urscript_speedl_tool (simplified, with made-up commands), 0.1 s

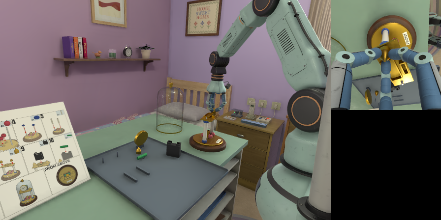R 260 273 1004, 0 100 0, 7 0 -100, 14, tips 0 -17 144, 12 7 143, -12 7 143. Base. Camera 1298, 1 27 96, 100 -3 0

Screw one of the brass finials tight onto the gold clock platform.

speedl(in_tool([0.000, 0.000, 0.000, 0.00, 0.00, 0.00]), a=5)
rq_move(239)
set_thumb([0.000, -0.063, 0.032])
set_index([0.080, 0.043, 0.042])
set_middle([-0.072, 0.046, 0.037])
set_base([0.000, 0.000, 0.00])
